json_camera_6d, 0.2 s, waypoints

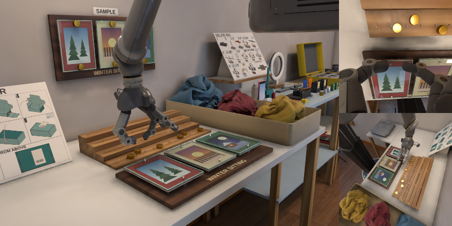R -94 87 905, 8 96 28, 75 -24 62, 27, tips 0 -26 158, 30 124 157, 0 24 160, -30 125 157. Camera 401, -3 -97 -25
{"arm": {"position": [-0.094, 0.087, 0.905], "rotation": [-0.656, -0.161, 0.737, 0.750, -0.241, 0.615], "gripper": 0.027, "thumb": [0.000, -0.026, 0.158], "index": [0.030, 0.124, 0.157], "middle": [0.000, 0.024, 0.160], "ring": [-0.030, 0.125, 0.157]}}

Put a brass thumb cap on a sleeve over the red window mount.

{"arm": {"position": [-0.100, 0.085, 0.913], "rotation": [-0.657, -0.168, 0.735, 0.750, -0.246, 0.613], "gripper": 0.027, "thumb": [0.000, -0.026, 0.158], "index": [0.030, 0.124, 0.156], "middle": [0.000, 0.024, 0.160], "ring": [-0.030, 0.125, 0.157]}}
